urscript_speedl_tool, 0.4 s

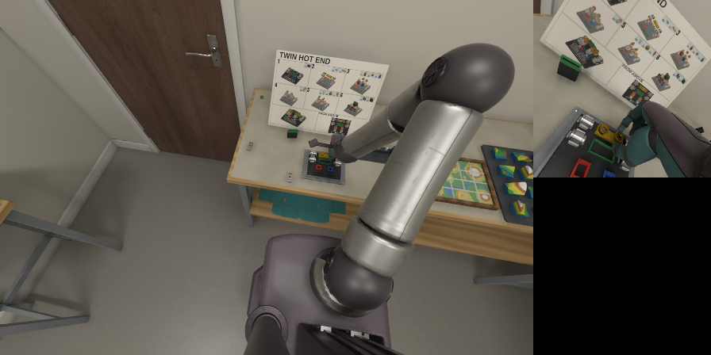R 259 748 504, 2 100 5, 25 -5 97, 10, tips 14 29 124, 17 65 126, 6 44 74, -10 40 65, -21 40 59. Base. Camera 791, 0 88 47, 100 0 0

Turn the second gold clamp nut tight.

speedl(in_tool([0.000, 0.000, 0.000, 0.00, 0.00, 0.00]), a=5)
rq_move(255)
set_thumb([-0.015, 0.022, 0.000])
set_index([0.016, -0.021, -0.001])
set_middle([0.000, 0.000, 0.000])
set_ring([0.000, 0.000, 0.000])
set_little([0.000, 0.000, 0.000])
set_base([0.000, 0.000, 0.000])
